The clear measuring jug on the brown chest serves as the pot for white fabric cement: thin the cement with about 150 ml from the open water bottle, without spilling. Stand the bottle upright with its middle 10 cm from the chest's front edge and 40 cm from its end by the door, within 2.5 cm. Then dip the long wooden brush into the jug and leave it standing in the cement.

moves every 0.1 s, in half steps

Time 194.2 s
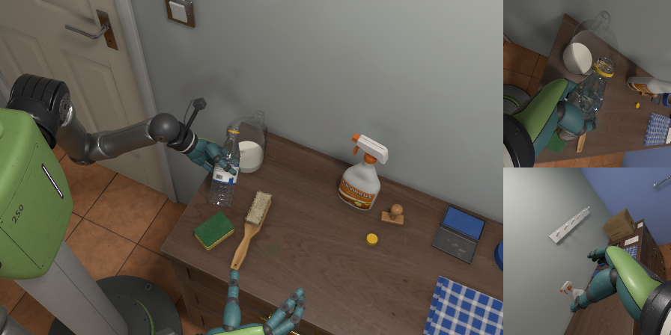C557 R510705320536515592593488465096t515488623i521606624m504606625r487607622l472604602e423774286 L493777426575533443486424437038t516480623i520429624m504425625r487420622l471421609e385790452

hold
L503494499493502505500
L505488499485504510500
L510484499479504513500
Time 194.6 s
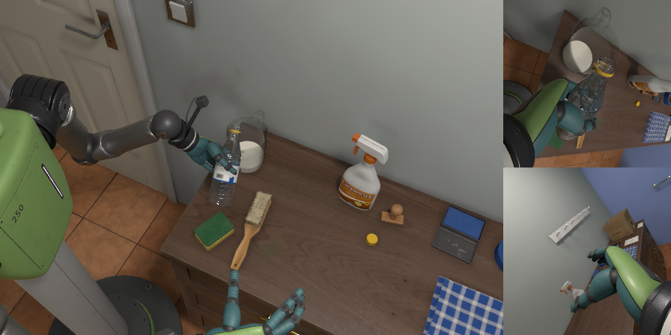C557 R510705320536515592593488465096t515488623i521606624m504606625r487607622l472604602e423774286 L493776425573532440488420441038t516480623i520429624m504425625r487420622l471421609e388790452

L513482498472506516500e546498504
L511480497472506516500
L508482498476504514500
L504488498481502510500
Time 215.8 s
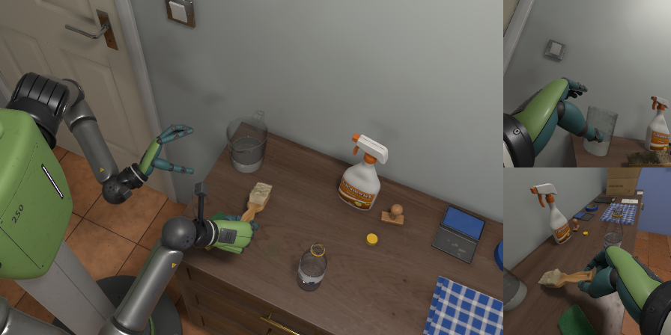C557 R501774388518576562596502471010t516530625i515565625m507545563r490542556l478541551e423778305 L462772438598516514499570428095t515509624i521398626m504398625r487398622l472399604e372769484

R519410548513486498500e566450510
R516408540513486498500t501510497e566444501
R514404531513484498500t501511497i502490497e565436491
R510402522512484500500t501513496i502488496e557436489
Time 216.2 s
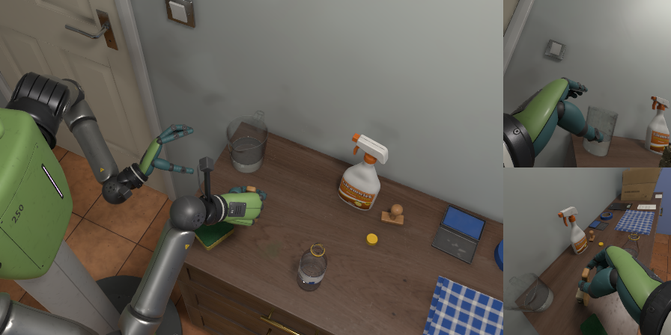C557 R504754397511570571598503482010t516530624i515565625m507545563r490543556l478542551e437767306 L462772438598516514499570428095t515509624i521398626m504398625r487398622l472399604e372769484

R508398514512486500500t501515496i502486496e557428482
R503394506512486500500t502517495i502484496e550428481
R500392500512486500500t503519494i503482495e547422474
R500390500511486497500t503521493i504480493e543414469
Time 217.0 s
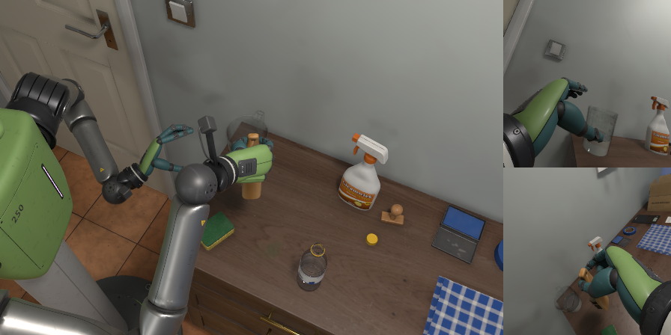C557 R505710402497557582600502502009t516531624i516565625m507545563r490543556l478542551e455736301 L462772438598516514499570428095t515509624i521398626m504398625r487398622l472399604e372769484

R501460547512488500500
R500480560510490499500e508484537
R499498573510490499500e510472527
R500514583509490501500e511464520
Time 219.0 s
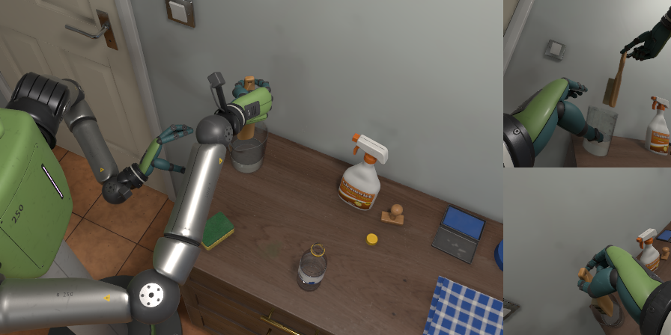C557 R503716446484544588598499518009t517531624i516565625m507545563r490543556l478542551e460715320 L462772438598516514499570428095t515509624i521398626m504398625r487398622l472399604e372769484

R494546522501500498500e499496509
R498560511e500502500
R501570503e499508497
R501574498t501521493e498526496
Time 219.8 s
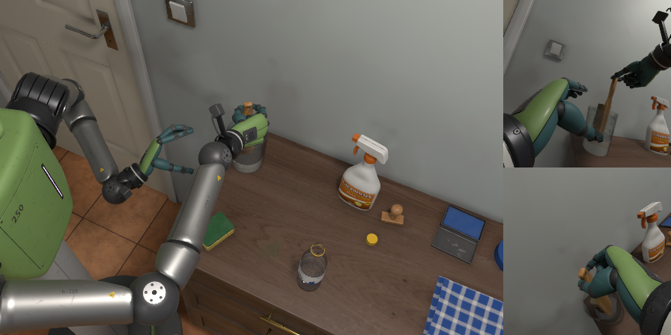C557 R502745449485543589598498518009t517531624i516565625m507545563r490543556l478542551e458726321 L462772438598516514499570428095t515509624i521398626m504398625r487398622l472399604e372769484

R501556498503500499500
R500544496504500500500
R502536492506500501500
R505528484510500503500t501517495i502483495
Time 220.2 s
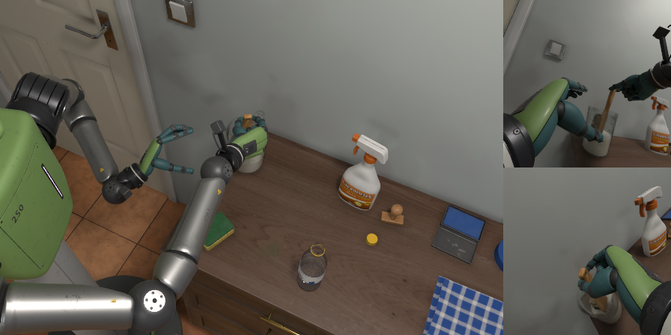C557 R502755448484540591598498518009t517531624i516565625m507545563r490543556l478542551e455736321 L462772438598516514499570428095t515509624i521398626m504398625r487398622l472399604e372769484

R507522476512500503500t500511497i501489497
R507516467515500502500t500509498i501491498
R506514466517500503500t500511497i501490497
R504512472514500504500t500513496i502488497
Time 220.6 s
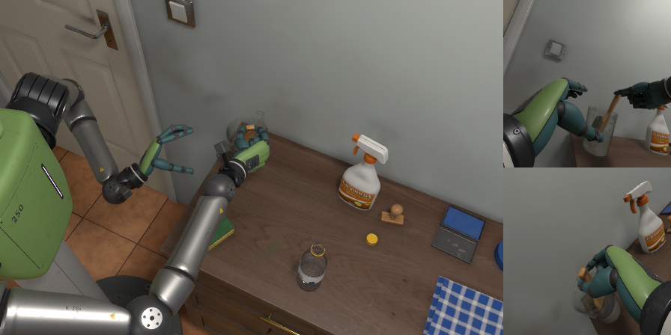C557 R504758442484529594598498518010t517530625i515565626m507545563r490543556l478542551e452744316 L462772438598516514499570428095t515509624i521398626m504398625r487398622l472399604e372769484

R503508483508500502500t500515495i502486496
R501504494504500500500t500517494i503484495
R501502498t500519494i503482494
Rt500520493i503480493
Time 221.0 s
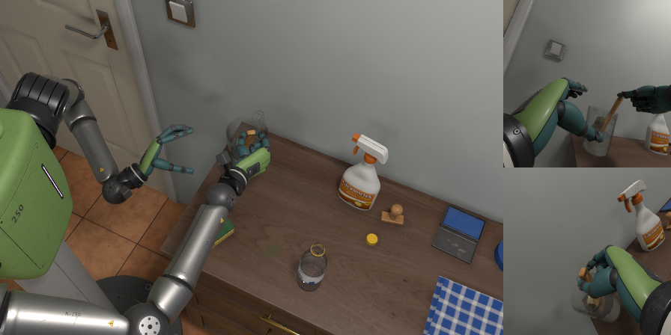C557 R504759440484525595598498518009t517531624i516565626m507545563r490543556l478542551e451747314 L462772438598516514499570428095t515509624i521398626m504398625r487398622l472399604e372769484

Rt500514496i502485496
Rt500509498i501491498
hold
R500500500i501490497
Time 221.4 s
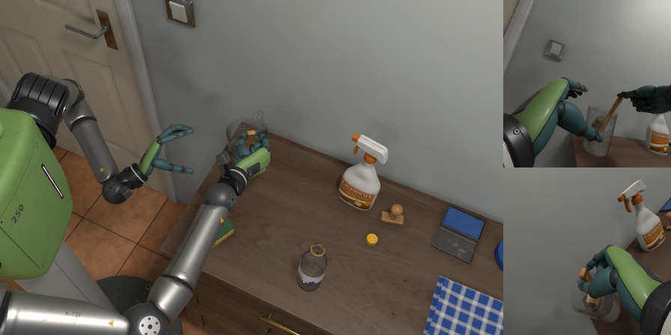C557 R504759440484525595598498518010t516530624i515566626m507545563r490543556l478542551e451747314 L462772438598516514499570428095t515509624i521398626m504398625r487398622l472399604e372769484

hold
hold
hold
hold
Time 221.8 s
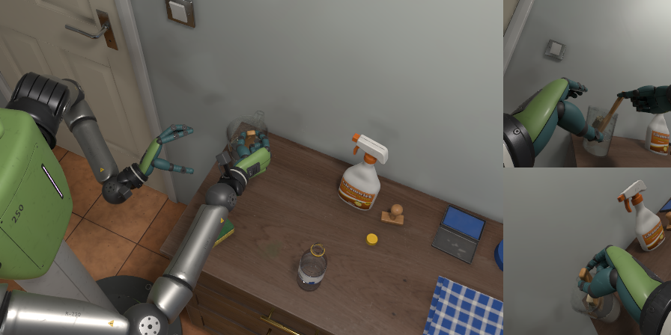C557 R504759440484525595598498518010t516530625i515565625m507545563r490543556l478542551e451747314 L462772438598516514499570428095t515509624i521398626m504398625r487398622l472399604e372769484

hold
hold
hold
hold
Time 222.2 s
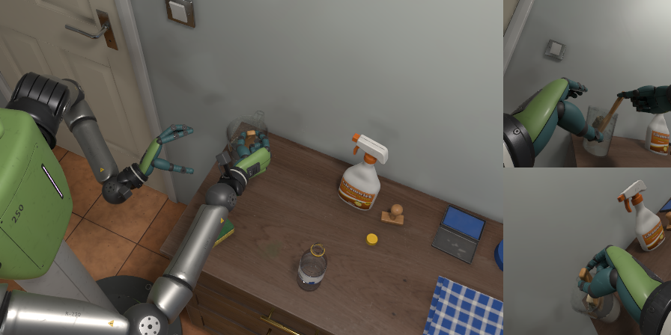C557 R504759440484525595598498518010t516530625i515565625m507545563r490543556l478542551e451747314 L462772438598516514499570428095t515509624i521398626m504398625r487398622l472399604e372769484

hold
hold
hold
hold
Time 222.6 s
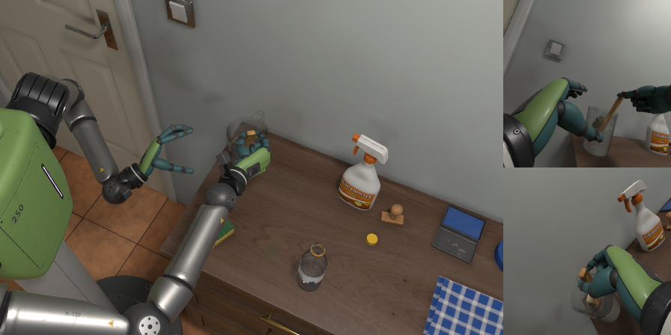C557 R504759440484525595598498518010t516530625i515565625m507545563r490543556l478542551e451747314 L462772438598516514499570428095t515509624i521398626m504398625r487398622l472399604e372769484

hold
hold
hold
hold
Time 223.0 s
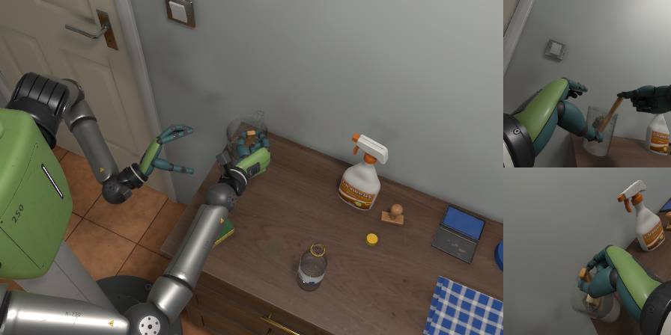C557 R504759440484525595598498518010t516530625i515565625m507545563r490543556l478542551e451747314 L462772438598516514499570428095t515509624i521398626m504398625r487398622l472399604e372769484

hold
hold
hold
hold
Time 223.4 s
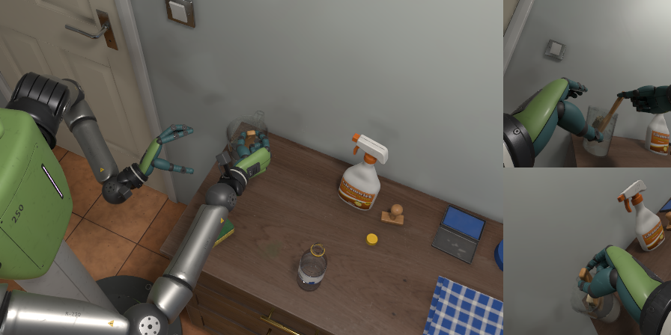C557 R504759440484525595598498518010t516530625i515565625m507545563r490543556l478542551e451747314 L462772438598516514499570428095t515509624i521398626m504398625r487398622l472399604e372769484

hold
Rt499509498i501492498
Rt500504499i501497499
Rt500499500i500501500
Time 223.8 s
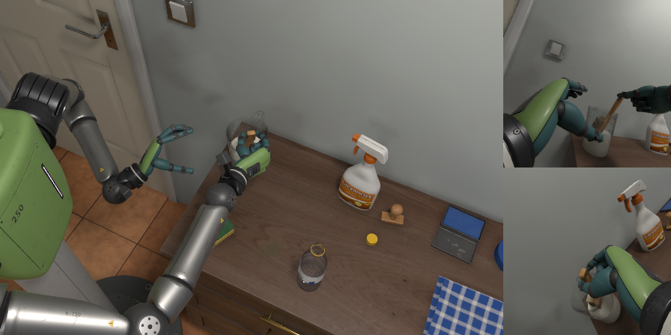C557 R504759440484525595598498518010t516530625i515566625m507545563r490543556l478542551e451747314 L462772438598516514499570428095t515509624i521398626m504398625r487398622l472399604e372769484

Ri500501500
Rt501498500i500501500
Rt500498500i500502500
Rt500495500i500504500m500500501
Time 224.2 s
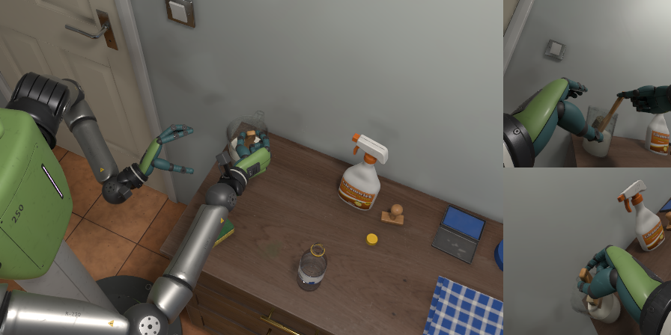C557 R504759440484525595598498518013t516528625i515568626m507545563r490543556l478542551e451747314 L462772438598516514499570428095t515509624i521398626m504398625r487398622l472399604e372769484

Rt499490500i500509500m500499505r500499502l500499501
Rt499485500i500514500m500499506r500498506l501498505
Rt499483500i500517500m500500506r500499505l500498504
Rt500486500m500500506r501497505l501498506
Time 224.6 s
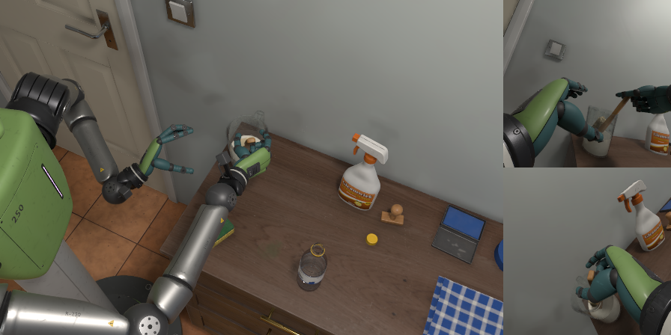C557 R504759440484525595598498518034t515514625i515582626m507544568r490541560l478540554e451747314 L462772438598516514499570428095t515509624i521398626m504398625r487398622l472399604e372769484

Rm500500505r500498504
Rm500500504l501499504
Rr500500502
hold
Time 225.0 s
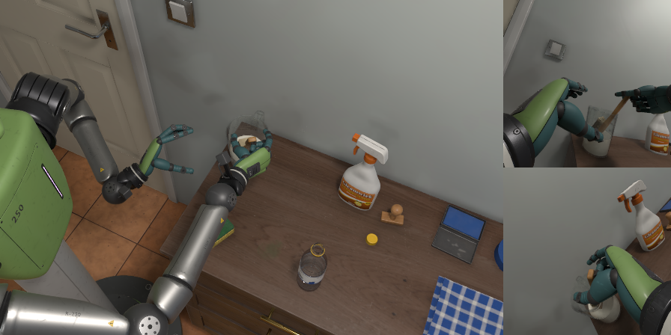C557 R504759440484525595598498518046t515505625i515588626m507544574r490539564l479539559e451747314 L462772438598516514499570428095t515509624i521398626m504398625r487398622l472399604e372769484

Rr500501501
Rr500501501
R501500498
R501500494
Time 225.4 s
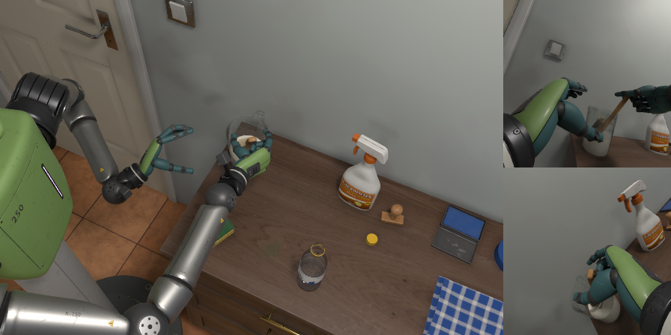C557 R504759440484525595598498518046t515505625i515588626m507544574r490540566l479539559e451747314 L462772438598516514499570428095t515509624i521398626m504398625r487398622l472399604e372769484

R505500484
R510500475
R511498465
R513494454
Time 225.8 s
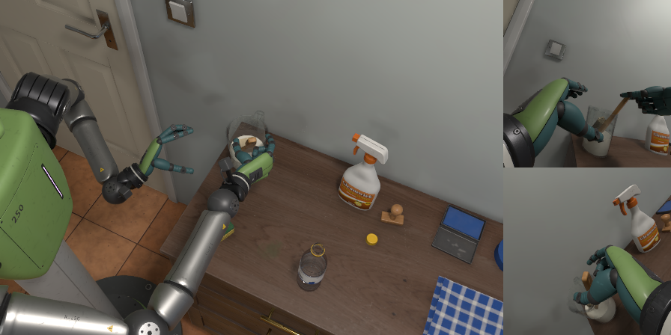C557 R506759435484525595598497517046t515505625i515588626m507544574r490540566l479539559e452745309 L462773438598516514499570428095t515509624i521398626m504398625r487398622l472399604e372769484

R512488443
R510480434
R508476431
R507474432
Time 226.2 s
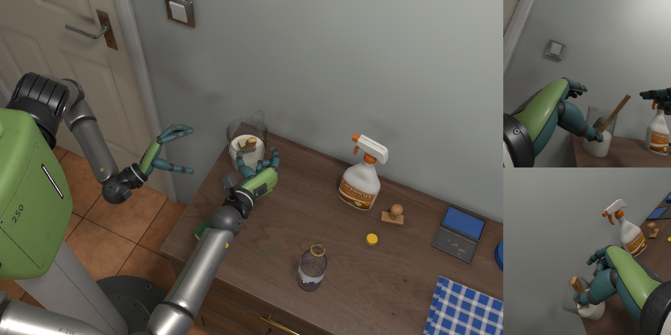C557 R508755421484525596598497517046t515505625i515588626m507544574r490540566l479539559e453740296 L462772438598516514499570428095t515509624i521398626m504398625r487398622l472399604e372769484

R506478450
R503484467
R501492482
hold
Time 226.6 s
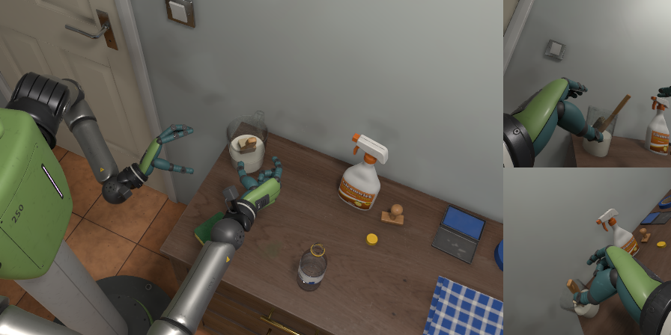C557 R509751413484525596598498517046t515505625i515588626m507544574r490540566l479539559e453734289 L462772438598516514499570428095t515509624i521398626m504398625r487398622l472399604e372769484

hold
hold
hold
hold
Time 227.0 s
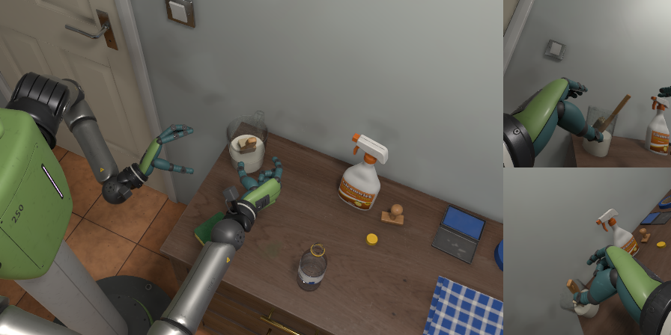C557 R509751413484525595598498518046t515505625i515588626m507544574r490540566l479539559e453734289 L462772438598516514499570428095t515509624i521398626m504398625r487398622l472399604e372769484

hold
hold
hold
hold
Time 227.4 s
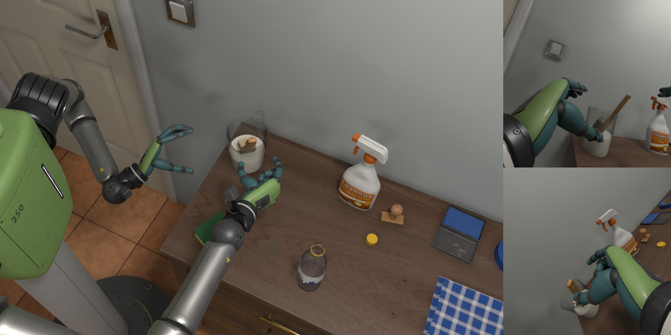C557 R509751413484525595598498518046t515505625i515588626m507544574r490540566l479539559e453734289 L462772438598516514499570428095t515509624i521398626m504398625r487398622l472399604e372769484

hold
hold
hold
hold
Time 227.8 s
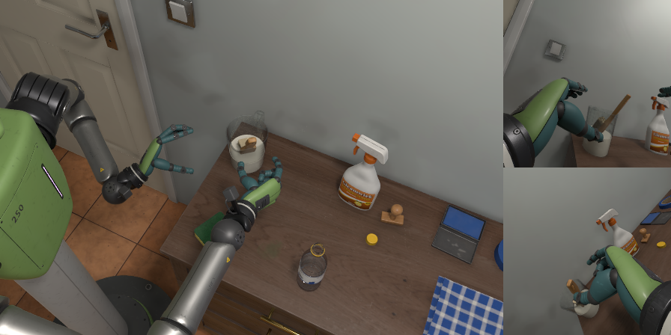C557 R509751413484525595598498518046t515505625i515588626m507544574r490540566l479539559e453734289 L462772438598516514499570428095t515509624i521398626m504398625r487398622l472399604e372769484

hold
hold
hold
hold
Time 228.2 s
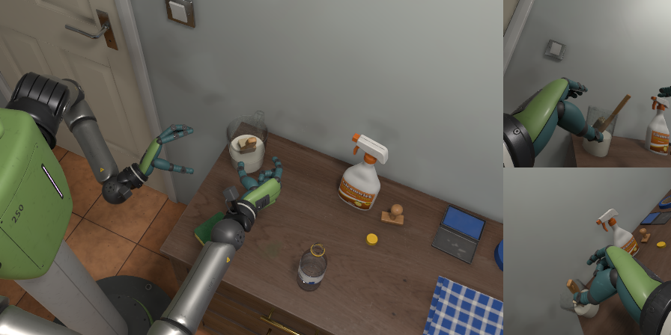C557 R509751413484525595598498518046t515505625i515588626m507544574r490540566l479539559e453734289 L462772438598516514499570428095t515509624i521398626m504398625r487398622l472399604e372769484

done
